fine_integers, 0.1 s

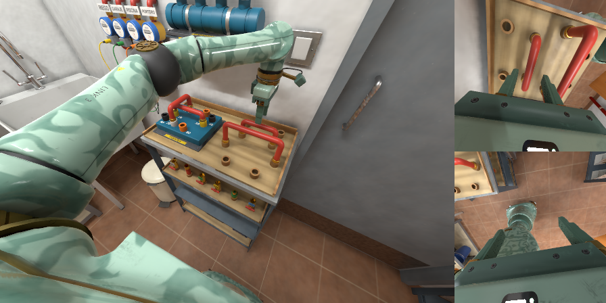R 319 -200 352, 0 0 -100, 0 -100 0, 110. L 612 109 136, 0 0 -100, -100 7 0, 48. Camera 156 33 446, 61 28 -74, 42 -91 0
31907,-19953,35208,-31416,-4,15,11000,61175,10930,13582,21403,-22963,55,4782

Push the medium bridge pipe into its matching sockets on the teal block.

31919,-19948,35203,-31418,-5,8,11000,61229,10926,11123,21403,-22971,71,3982
